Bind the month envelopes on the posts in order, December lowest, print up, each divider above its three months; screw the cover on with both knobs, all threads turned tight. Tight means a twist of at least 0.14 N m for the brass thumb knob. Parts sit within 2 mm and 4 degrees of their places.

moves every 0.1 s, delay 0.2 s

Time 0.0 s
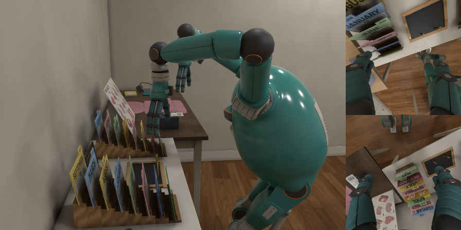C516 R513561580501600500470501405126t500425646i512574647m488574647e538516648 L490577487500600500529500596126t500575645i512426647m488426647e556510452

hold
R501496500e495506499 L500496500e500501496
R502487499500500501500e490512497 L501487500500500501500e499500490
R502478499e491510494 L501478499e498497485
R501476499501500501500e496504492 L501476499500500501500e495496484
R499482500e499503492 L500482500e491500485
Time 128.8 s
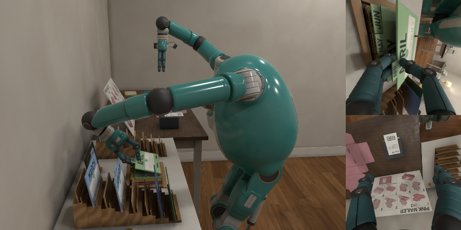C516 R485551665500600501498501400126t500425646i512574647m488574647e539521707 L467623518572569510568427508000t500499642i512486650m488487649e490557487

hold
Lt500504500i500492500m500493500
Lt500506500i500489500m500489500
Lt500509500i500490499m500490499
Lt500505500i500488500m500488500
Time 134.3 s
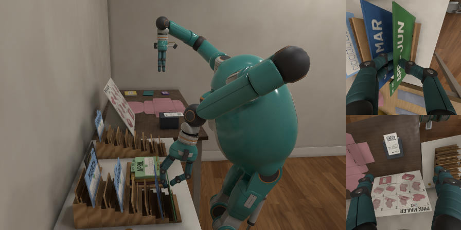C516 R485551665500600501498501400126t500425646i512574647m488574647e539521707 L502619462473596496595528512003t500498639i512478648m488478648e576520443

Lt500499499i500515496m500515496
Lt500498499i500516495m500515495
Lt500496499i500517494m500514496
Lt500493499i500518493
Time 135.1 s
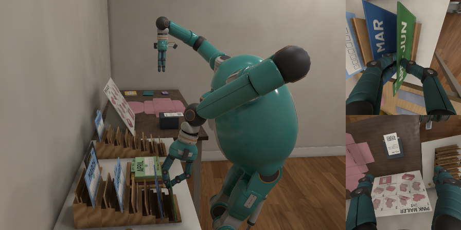C516 R485551665500600501498501400126t500425646i512574647m488574647e539521707 L502618462472596496595528512000t500500642i512487649m488487649e576520443

L496481502
L493469511e507502500
L490462520500500499500
L487464527500500493500
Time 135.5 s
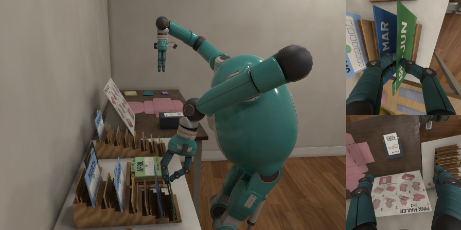C516 R485551665500600501498501400126t500425646i512574647m488574647e538521707 L501612463473596496595528513000t500499642i512487649m488486650e578520443

L485471531501500487500
L481479533502500484500
L478486533502500482500
L476493532502500482500
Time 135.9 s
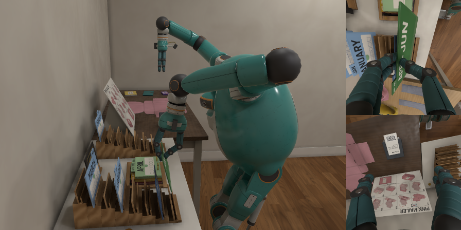C516 R485551665500600501498501400126t500425646i512574647m488574647e539521707 L495598475485599497598515513000t500499642i512487649m488486650e570521441

L474497532502500482500
L473500532503500482500
L473503532502500482500
L473504531502500483500e442511530
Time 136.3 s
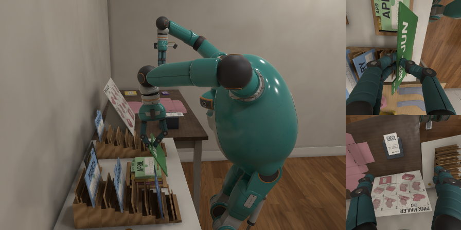C516 R485551665500600501498501400126t500425646i512574647m488574647e539521707 L484595489513599501598487513000t500499642i512487649m488486650e541526444

L473504531502500483500e446511535
L473505531502500483500e449515539
L473509531502501482500e453517544
L475517528502500482500e456524547
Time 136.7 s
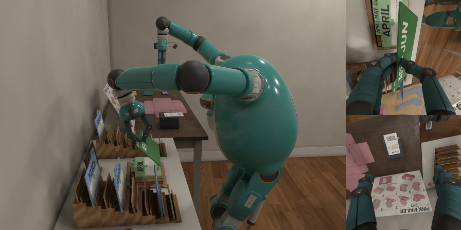C516 R485551665500600501498501400126t500425646i512574647m488574647e538521707 L473596503539592504591461512000t500499642i512487649m488486650e514531456

L476522526502500483500
L481531520502500484500
L486535515502500486500
L492532509501500491500
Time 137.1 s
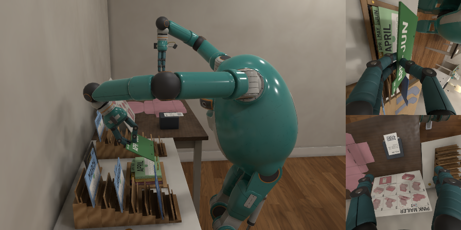C516 R485551665500600501498501400126t500425646i512574647m488574647e539521707 L463604515562578507578438510000t500499642i512487649m488486650e495542477

L496525505
L498513502500500500500
hold
hold
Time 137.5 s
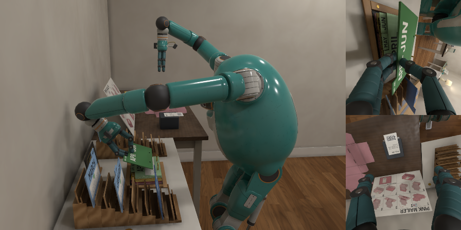C516 R485551665500600501498501400126t500425646i512574647m488574647e539521707 L460616518571570508570429509000t500499642i512487649m488486650e488555492

hold
hold
L504496500498499499500
L509493501497499498500
L512494502497500498500
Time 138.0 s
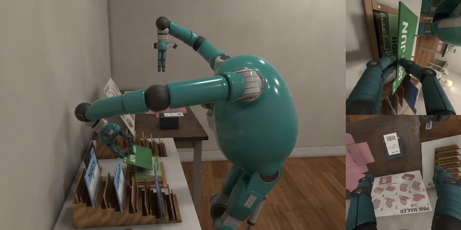C516 R485551665500600501498501400126t500425646i512574647m488574647e539521707 L460616518570570508570429509000t500499642i512487649m488486650e488555492

L514498503497500498500
L512501502
L509502501499499499500
L505504501
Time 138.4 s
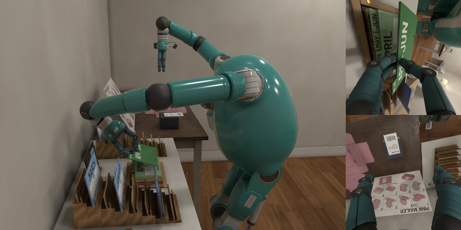C516 R485551665500600501498501400126t500425646i512574647m488574647e539521707 L466614519572569505568428513000t500499642i512487649m488486650e489553489

L502506501
L500507500
L499507500
L499508500
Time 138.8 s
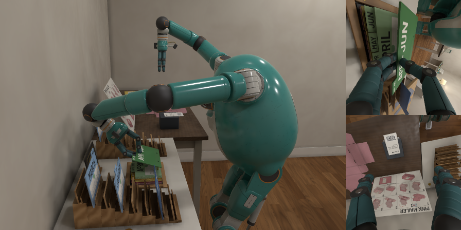C516 R485551665500600501498501400126t500425646i512574647m488574647e539521707 L468616520573568505567427514000t500499642i512487649m488486650e490554487

L500508499
L500505499
hold
hold
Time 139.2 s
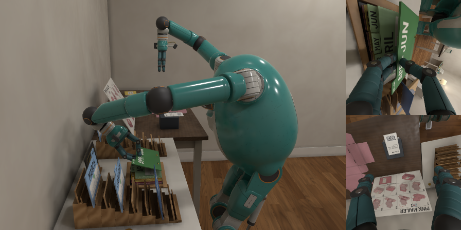C516 R485551665500600501498501400126t500425646i512574647m488574647e539521707 L467619519573568505567427514000t500499642i512487649m488486650e490556487

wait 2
L500507501
L500512501
L500510500
hold
